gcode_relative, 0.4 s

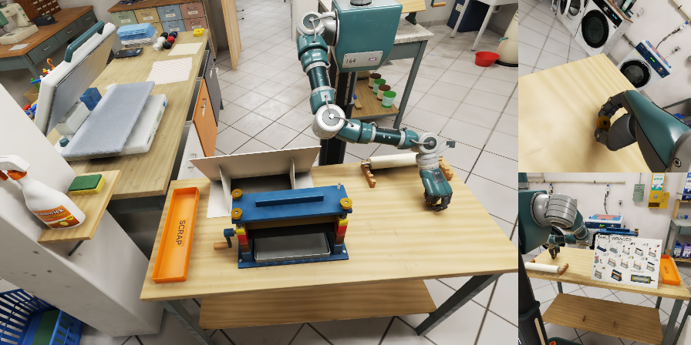R 485 235 835, 3 1 -100, 94 34 3, 23, tips 16 29 124, 24 66 125, 6 67 125, -10 42 57, -22 41 52. Base. Camera 1090 -277 1630, -70 -10 -71, -4 99 -10

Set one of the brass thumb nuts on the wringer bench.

G91 G1 X0.0 Y0.0 Z0.0 A0.0 B0.0 C0.0 S29.2
M100 (thumb) 0.2 -4.8 1.3
M100 (index) 0.5 5.7 0.7
M100 (middle) 0.1 5.2 0.9
